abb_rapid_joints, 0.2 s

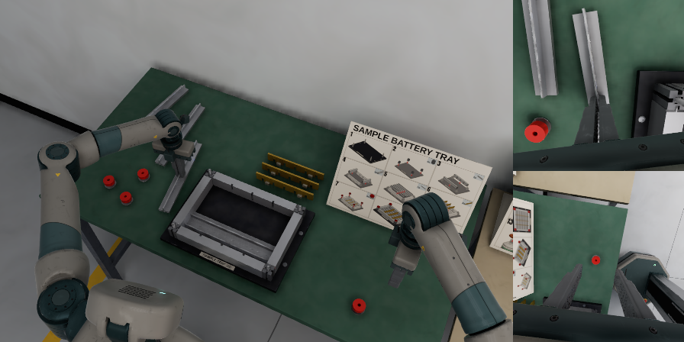R joints 118 63 -94 111 -70 105 -40, 504 -379 327, 0 0 -100, -100 0 0, 60. L joints 87 47 -101 78 -89 77 -140, 685 393 24, 0 0 -100, 16 -99 0, 4. Torso joints 668. Base. Camera -84 -341 1455, 51 28 -81, 45 -89 -3
T_ROB_R: MoveAbsJ [118.3,62.8,-93.7,110.5,-70.1,105.1,-40.0], vmax, fine, tool0;
T_ROB_R: g_MoveTo 60.3;
T_ROB_L: MoveAbsJ [86.9,47.4,-100.6,78.1,-89.5,76.9,-140.2], vmax, fine, tool0;
T_ROB_L: g_MoveTo 3.5;
Set_torso [668.4];
Set_base [0.0,0.0,0.0];

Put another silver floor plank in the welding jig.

T_ROB_R: MoveAbsJ [118.2,62.9,-93.7,110.6,-70.1,105.1,-40.0], vmax, fine, tool0;
T_ROB_L: MoveAbsJ [89.2,47.8,-101.5,79.0,-88.3,78.0,-139.8], vmax, fine, tool0;
T_ROB_L: g_MoveTo 0.0;
Set_base [-0.1,0.0,0.0];
